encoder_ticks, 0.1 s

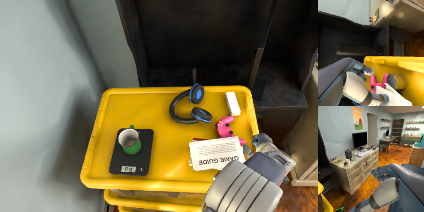R joints -17 -19 -24 135 65 48 -40, 508 -24 1403, -10 76 -65, 99 16 3, 81, tips 13 -10 103, 18 89 104, 3 90 105, -11 90 102. L joints 53 41 5 103 82 -31 -93, 513 639 1125, -37 28 -89, -52 -85 -5, 41, tips 13 -4 104, 13 -78 107, 5 -37 62, -8 -34 56. Torso joints 736. Camera 274 219 1963, -12 60 -79, 99 4 -12
1852,1829,1771,3589,2783,2595,1591,81,13,-10,103,18,89,104,3,90,105,-11,90,102,2650,2510,2106,3217,2984,1698,990,41,13,-4,104,13,-78,107,5,-37,62,-8,-34,56,736

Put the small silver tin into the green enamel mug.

1852,1829,1771,3589,2783,2595,1591,81,13,-10,103,18,89,104,3,90,105,-11,90,102,2648,2535,2110,3187,3007,1718,918,34,13,-7,104,13,-81,106,5,-37,62,-8,-34,55,736
